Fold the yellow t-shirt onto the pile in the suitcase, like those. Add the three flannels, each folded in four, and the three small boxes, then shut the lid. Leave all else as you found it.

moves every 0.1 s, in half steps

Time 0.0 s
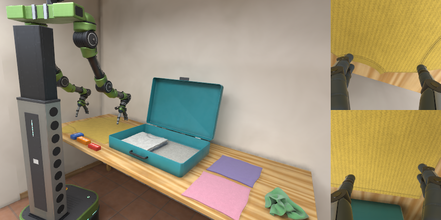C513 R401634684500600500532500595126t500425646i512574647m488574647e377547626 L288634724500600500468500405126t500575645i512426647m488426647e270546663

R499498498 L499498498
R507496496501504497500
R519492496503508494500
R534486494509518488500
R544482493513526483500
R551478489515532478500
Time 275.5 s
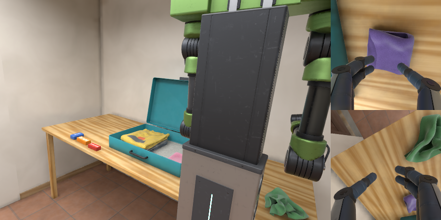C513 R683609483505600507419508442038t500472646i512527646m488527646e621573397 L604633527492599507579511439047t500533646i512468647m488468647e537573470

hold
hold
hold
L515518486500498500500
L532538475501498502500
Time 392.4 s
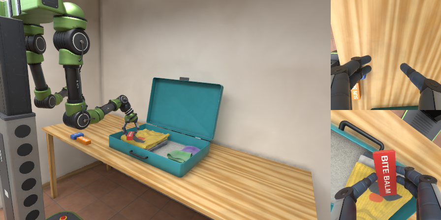C513 R447619560499600500400499502034t500475645i512526646m488527646e389573484 L310614670505600507559491580060t500539645i512462646m488462646e296571566

R618506473499546498500
R617510471499546498500
R617512471499546498500
R617512471499544498500
R614514473502544499500
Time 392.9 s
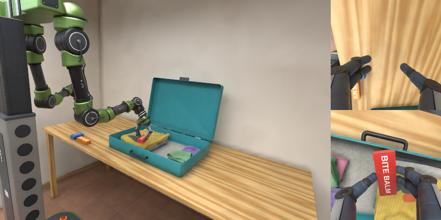C513 R470621555500600500405500532034t500475645i512526646m488527646e397572494 L310614670505600507559491580060t500539645i512462646m488462646e296571566

R607518472500544500500
R593528476499540498500
R577540478499532498500
R556550481499522498500
R540556486501516497500
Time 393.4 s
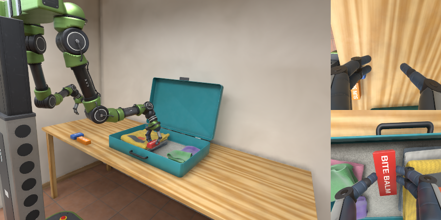C513 R487628551499600500415500553034t500475645i512526646m488527646e408569501 L310614670505600507559491580060t500539645i512462646m488462646e296571566

R523556489
R517550493502506499500
R508536493500504500500
hold
hold
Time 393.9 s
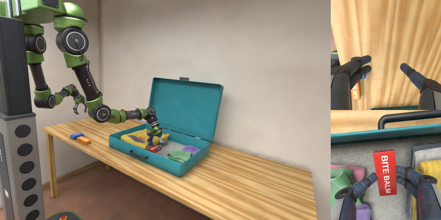C513 R490636550500600500417500556034t500475645i512526646m488527646e411568503 L310614670505600507559491580060t500539645i512462646m488462646e296571566

Rt500513496m500487496
hold
hold
hold
R499522498
R499546498
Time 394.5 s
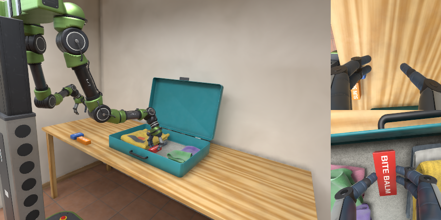C513 R490637550500600500417500556034t500475645i512526646m488526646e411568503 L310614670505600507559491580060t500539645i512462646m488462646e296571566

R499564498
R499570498
R499560498
R499546498
R499532498
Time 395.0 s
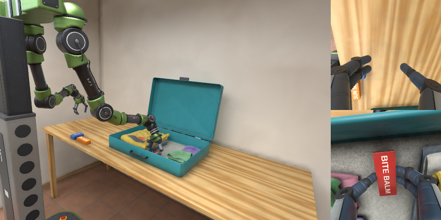C513 R490649550500600500417500556034t500475645i512526646m488526646e414567505 L310614670505600507559491580060t500539645i512462646m488462646e296571566

R499526498
R499518498
hold
R498516497
hold
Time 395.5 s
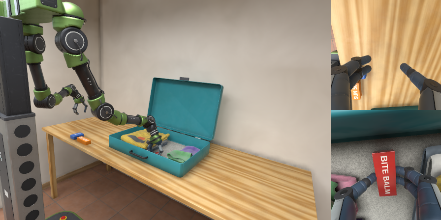C513 R490651550500600500417500556034t500474645i512525646m488525645e415566506 L310614670505600507559491580060t500539645i512462646m488462646e296571566

Rt500515496i500490498m500490498
hold
R498514497
R498512497
R498508497t500513496i500491498m500491498
R498506497t500510498i500493499m500493499
R498504497t500507499i500495500m500495500
Rt500502500i500498500m500498500
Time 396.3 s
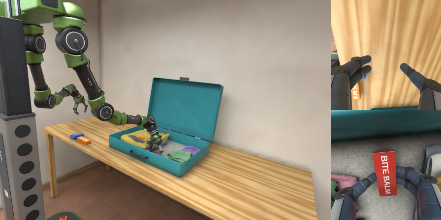C513 R490651550500600500417500556035t500474645i512527646m488527646e414566506 L310614670505600507559491580060t500539645i512462646m488462646e296571566

R496502498t500499500i500500499m500500499
Rt500498500i500501500m500501500
Rt500497500i500503500m500503500
hold
Rt500498500
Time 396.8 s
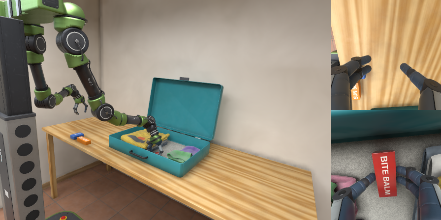C513 R490651550500600500417500556042t500471645i512529646m488529646e414566506 L310614670505600507559491580060t500539645i512462646m488462646e296571566

R499498498t500498500
Rt500495500i500504500m500504500
R501496497m500504501
R501494497t500495501i500504501m500504501
R499486498i500504501m500504501
R499478498
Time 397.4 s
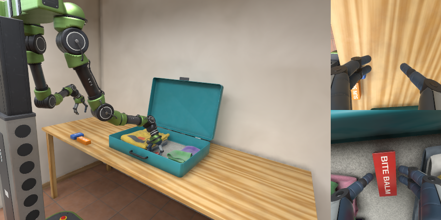C513 R490651550500600500417500556053t500464646i512534647m488534647e414566505 L310614670505600507559491580060t500539645i512462646m488462646e296571566

R499466498t500499500
R501456497
R505444497500498500500
R510434494500494500500
R515426494500488500500
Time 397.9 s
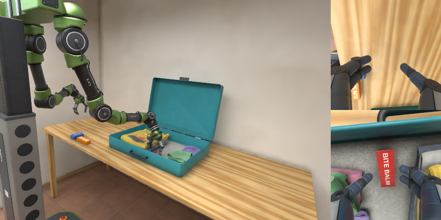C513 R490642550500600500417500556055t500463646i512536647m488536647e412567504 L310614670505600507559491580060t500539645i512462646m488462646e296571566

R520422491500484500500
R523418489500480500500
R525418488500480500500
R520438491
R510464494500492500500
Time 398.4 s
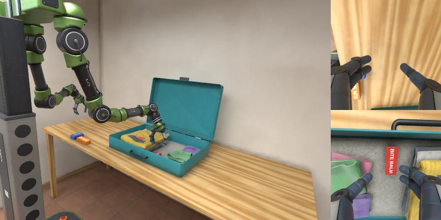C513 R495627548500600500411500546056t500463646i512536647m488536647e412568501 L310614670505600507559491580060t500539645i512462646m488462646e296571566

hold
hold
hold
hold
R478494506500496500500 L498500497500504500500
R457488514500490500500t500499500 L497500495500506500500t500501500i500499500m500499500
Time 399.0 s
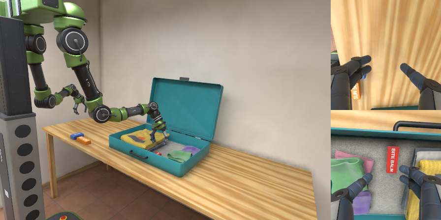C513 R495625548500600500410500544056t500463646i512536647m488536647e411568501 L310614670505600507559491580060t500539645i512462646m488462646e296571566

R430482522500484500500 L494502494501512502500
R415476529500478500500i500501500m500501500 L493502492501516502500t500502500m500498500
R403474531500476500500 L492504491499518503500i500499500
R395474534500474500500t500499500 L491504489499520503500i500498500m500498500
R388476535501472502500 L491504489499520503500t500501500
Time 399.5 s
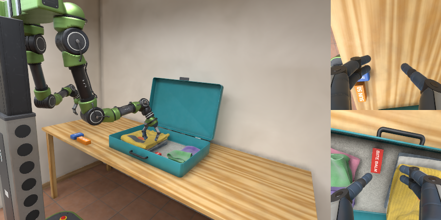C513 R479621554501600500405501531057t500463646i512536647m488537647e402571497 L309615669504600507567492574063t500541645i512461646m488461646e296571566

R385480537501470502500t500498500i500502500m500501500 L490506487499522503500t500502500i500498500m500498500
R381486537501466502500t500499500 L490506487501522502500
R376490538500462500500t500498500m500502500 L489508485502524503500t500502500i500498500m500498500
R373496537500460500500t500499500 L490508483502524503500
R372500538501460502500t500498500i500502500m500502500 L490510483500524504500t500502500i500498500m500498500
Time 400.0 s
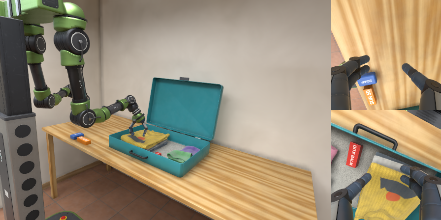C513 R456618562501600500400501509060t500461646i512538647m488538647e393573490 L307617666503600507578493563067t500543645i512458646m488458646e295571566

R372502538501460502500t500499500 L490510483500524504500
R372504538501460502500t500499500m500502500 L490510483502524503500t500502500i500498500m500498500
R372504538501460502500t500499500 L488508484503526505500
R370504539501458502500t500498500i500502500 L487508482502526503500t500502500i500498500m500498500
R370504539501458502500m500501500 L487508482502526503500
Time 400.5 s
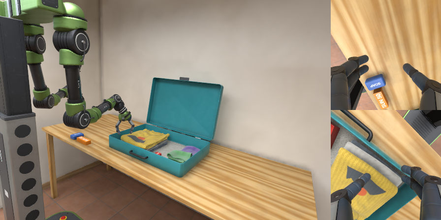C513 R430619570501600500402501481064t500459646i512540647m488540647e388573484 L305619664501600507587495549072t500545645i512456646m488456646e295571565

R370504539501458502500m500502500 L489508481502524503500t500502500i500498500m500498500
R372502538501460502500t500499500 L490510483503524505500
R372502538501460502500t500499500i500501500m500502500 L490510483501524506500t500502500i500497500m500498500
R372502538501460502500t500499500 L488510484501526506500
R370504539501460502500t500498500i500502500 L488508484500526504500t500502500m500497500
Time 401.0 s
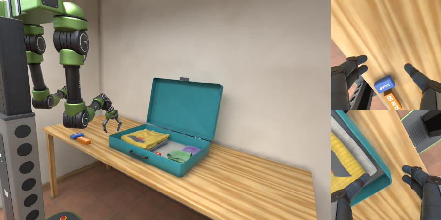C513 R405620578501600500411501455067t500457646i512541647m488542647e388573484 L303621660499600509594498533077t500547645i512453646m488454646e294571564

R372506538499460503500m500501500 L487508482502526503500
R374508539499460503500 L489508481502524503500t500502500i500498500
R379514538499464503500 L489510481500526504500
R383520541501470502500 L489512481500526504500m500499500
R388526542501476502500 L487512482499528505500
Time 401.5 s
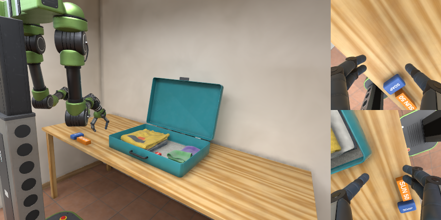C513 R381622586501600500425500434070t500456646i512543647m488542647e386573491 L300623657498600510599500516081t500549646i512452646m488452646e294571563

R391530543501478502500 L487512482499528505500t500501500
R393532544501480502500 L487512482499530505500m500499500
R395534543501480502500 L486512480499530505500t500501500i500499500
R399536541501480502500 L486512480499530505500
R404536538501480502500 L489512481499528505500
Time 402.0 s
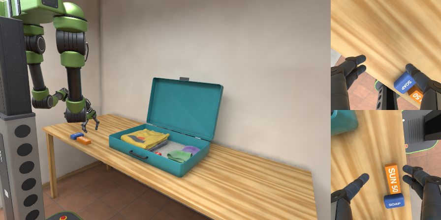C513 R360629596501600500435500424070t500456646i512543647m488542647e380571502 L297626654497599509600504496082t500550646i512451646m488451646e293571564

R413538534501482502500 L490510483499526503500
R428540531501486502500 L491510484499524503500
R445542525 L492508486499520503500
R457542518 L494506490499518503500
R470540513 L497504490498514501500
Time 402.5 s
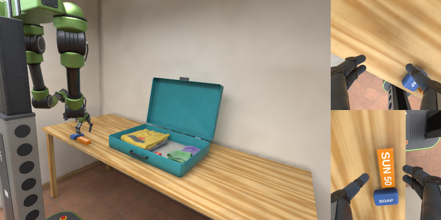C513 R346637602500600500442500419070t500456646i512543647m488542647e373568511 L295628652496599510598506481082t500550646i512451646m488451646e293571564

R479534508 L498504492498510501500
R489524504
hold
R499504498
hold
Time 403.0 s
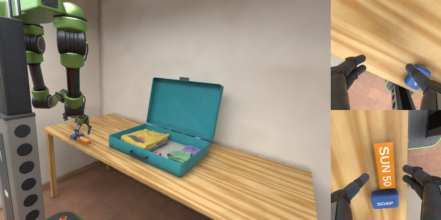C513 R343642603500600500442500418070t500456646i512543647m488542647e371566514 L295629651496600509597506476082t500550646i512451646m488451646e293571565

hold
hold
R501514497t500501500m500499500
R501528497t500505500i500497500m500496500
R501540497t500503500m500497500
R501542497t500504500i500496500m500496500
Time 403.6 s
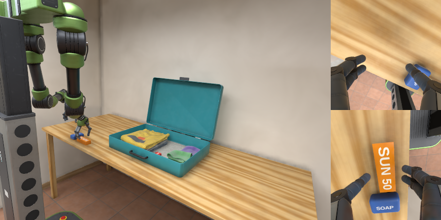C513 R343646603500600500442500418064t500459646i512540647m488540647e371566515 L295629651496600509597506476082t500550646i512451646m488451646e293571565

R501540497t500511498i500491499m500491499
R500538496t500503500i500498500m500498500
R501532497t500507499i500494499m500494499
R501528497t500496501i500501500m500502500
hold
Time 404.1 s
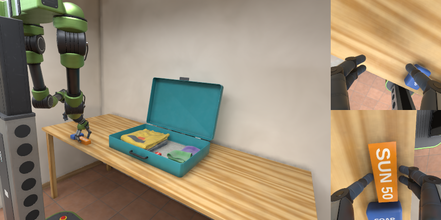C513 R343653603500600500442500418053t500465645i512535646m488535646e369564518 L295629651496600509597506476082t500550646i512451646m488451646e293571565

hold
R501502497
Rt500505500i500496500m500496500
Rt500512500i500488500m500488500
Rt500512500i500488500
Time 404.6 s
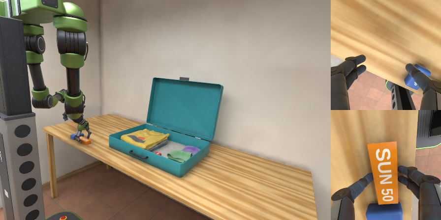C513 R343654603500600500442500419043t500469646i512529647m488530646e369564518 L295629651496600509597506476082t500550646i512451646m488451646e293571565

Rt500503499i500498500m500498500
Rt500508498i500496499m500496499
Rt500515495i500490497m500490497
Rt500519494i500485496m500486496
hold
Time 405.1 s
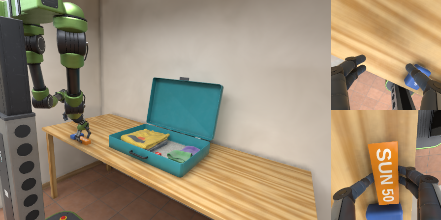C513 R343654603500600500442500419040t500472645i512529646m488529646e369564518 L295629651496600509597506476082t500550646i512451646m488451646e293571565

Rt500519494i500484496m500484496
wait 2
R501486497
R502474496 L500498496500502500500
R505458497 L501500495
R511448496500502500500 L504500491501504502500
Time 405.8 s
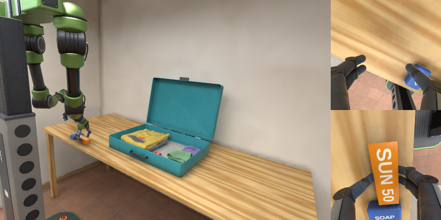C513 R343650603500600500442500419039t500472645i512529646m488529646e370565516 L295629651496600509597506475082t500550646i512451646m488451646e293571565

R521436497500508500500 L508502486500506500500
R533430493500514500500 L512502484500508500500
R547424493500522500500 L515502482498510501500
R559422491500528500500 L519502477498512501500
R568420493500534500500 L523504475498512501500
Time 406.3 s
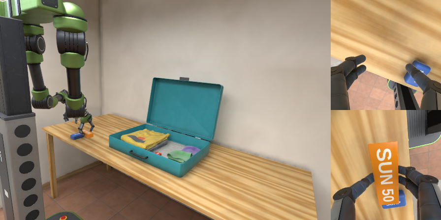C513 R351636603500600500433500426039t500472645i512529646m488529646e374567512 L298630648496600508595506470082t500550646i512451646m488451646e294571563

R572422493500536500500 L523504472497512499500
R578428494500536500500 L523506472497512499500
R579436496499538498500 L525506471496512500500
R582450498499540498500 L526506469497512499500
R584462502499544498500 L527506468497512499500
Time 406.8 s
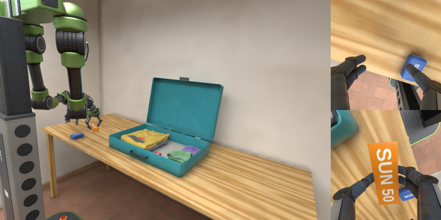C513 R366624602500600500416500446039t500472645i512529646m488529646e378569510 L302632643497600507592506462082t500550646i512451646m488451646e295572560

R587472502499546498500 L529508467497510499500
R588480504500546500500 L529508467497510499500
R589484506500548500500 L529508467497510499500
R590486508500548500500 L528508465496510498500
R588486509500548500500 L528508465496510498500
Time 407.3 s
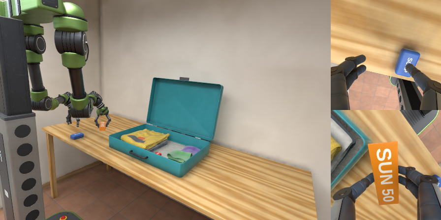C513 R384620603500600500403500475039t500472645i512529646m488529646e382568513 L308634636498600505589504455082t500550646i512451646m488451646e296573556

R588488509499548498500 L528508465496510498500
R590488508499548498500 L529508467499510498500
R590488508499548498500 L529510467499510498500
R590488508502546499500 L529510467497508499500
R588492509500546500500 L527512468496508498500
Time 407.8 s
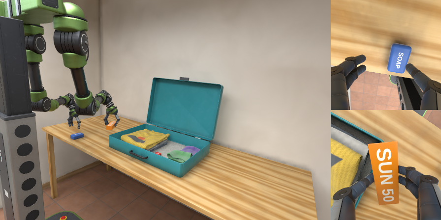C513 R401619605500600500400500507039t500472645i512529646m488529646e386566519 L314636630499600503586503450082t500550646i512451646m488451646e296573551

R588494511500546500500 L527512470496508498500
R589498513500548500500 L525514471496508498500
R585498515500548500500t500518495i500483495 L523514475497508499500
R580500514499546498500 L522516478497508499500
R572500512499540498500 L517514481
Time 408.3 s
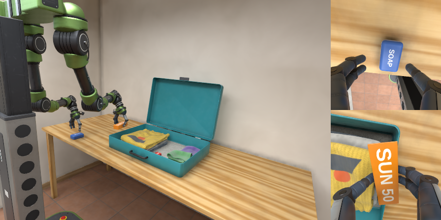C513 R418619608500600500408500538039t500472645i512528646m488528646e392561528 L318639626500600501584501445082t500550646i512451646m488451646e296573549

R562502510502532499500 L516512484497504499500
R543500507502520499500
hold
hold
hold
hold
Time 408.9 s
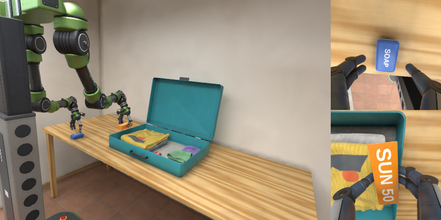C513 R424619610500600500413500549039t500472645i512528646m488528646e396558533 L320640624500600500583500444082t500550646i512451646m488451646e297573549

L501516497t500499500i500501500m500501500
L501532497t500497500i500503500m500503500
L502546496t500495500i500504500m500504500
L502548499t500497500
L502544499t500496500i500504500m500504500
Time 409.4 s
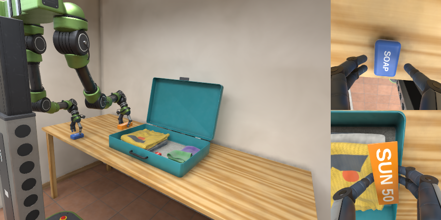C513 R424619610500600500413500549039t500472645i512528646m488528646e396558533 L320646624500600500583500444075t500547646i512454646m488454646e297573550

L501540497t500492499i500507500m500507500
L501534497t500498500i500502500m500502500
L501530497t500502500i500499500m500499500
hold
L501510497t500502500
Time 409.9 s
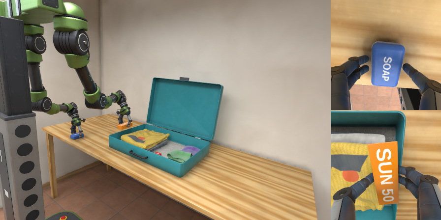C513 R424619610500600500413500549039t500472645i512528646m488528646e396558533 L320653624500600500583500444071t500545645i512457646m488457646e297573551

hold
Lt500496500i500505500m500505500
Lt500488500i500512500m500512500
Lt500488500i500512500m500512500
Lt500498500i500502500m500502500
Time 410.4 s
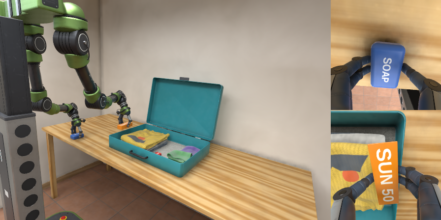C513 R424619610500600500413500549039t500472645i512528646m488528646e396558533 L320654624500600500583500444057t500538646i512464646m488464646e297573552

Lt500493499i500504500m500505500
Lt500485497i500510498m500511498
Lt500480495i500514497m500515497
Li500514497
Lt500480495i500517497m500517497
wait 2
L501486497
L501474497
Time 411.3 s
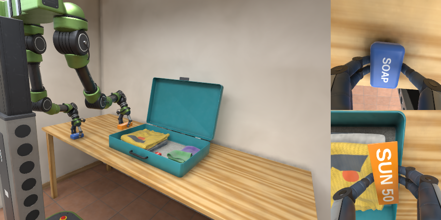C513 R424619610500600500413500549039t500472645i512528646m488528646e396558533 L320653624500600500583500444054t500536645i512464646m488464646e297573551

L505460497502496499500
L510450497500494500500
L520440495500488500500
L530430496500484500500
L544424495500478500500
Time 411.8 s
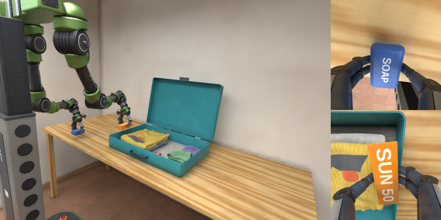C513 R424619610500600500413500549039t500472645i512528646m488528646e395558533 L324642624500600500586500449054t500536645i512464646m488464646e297573548

L552422493500474500500
L560422493500472500500
L565424492500474500500
L570432494502480499500
L575440493
